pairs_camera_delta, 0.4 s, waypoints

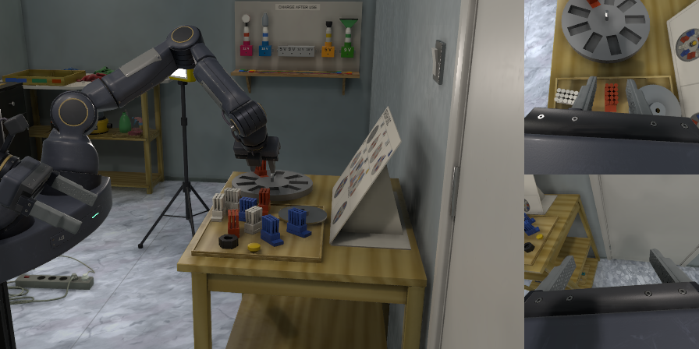R -294 59 953, 86 46 21, 7 30 -95, 110. L 2 -20 1577, 15 50 85, 97 7 -22, 43. Base. Camera 591, 0 -95 -30

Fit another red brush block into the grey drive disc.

R: position x=+0 y=+0 z=+1 | L: position x=+4 y=+40 z=+0 rotation rx=-0.6 ry=-4.5 rz=-1.4 | base forward=+0 left=+0 turn_left=+0.0
